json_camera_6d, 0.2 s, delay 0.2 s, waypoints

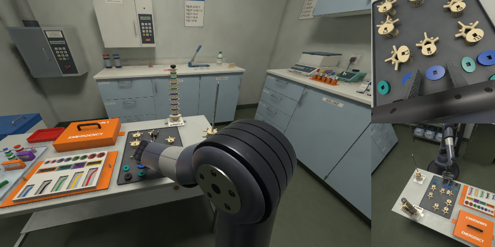R -149 164 661, -12 31 94, 98 -11 16, 51. Base. Head -12 32. Camera 540, 0 -85 -53
{"arm": {"position": [-0.149, 0.164, 0.661], "rotation": [-0.151, -0.944, 0.294, 0.981, -0.108, 0.159], "gripper": 0.051}, "base": [0.000, 0.000, 0.000], "head": [-0.217, 0.559]}

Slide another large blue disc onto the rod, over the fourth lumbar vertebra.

{"arm": {"position": [-0.149, 0.177, 0.674], "rotation": [-0.152, -0.944, 0.294, 0.981, -0.108, 0.159], "gripper": 0.051}, "base": [0.000, 0.000, 0.000], "head": [-0.216, 0.559]}
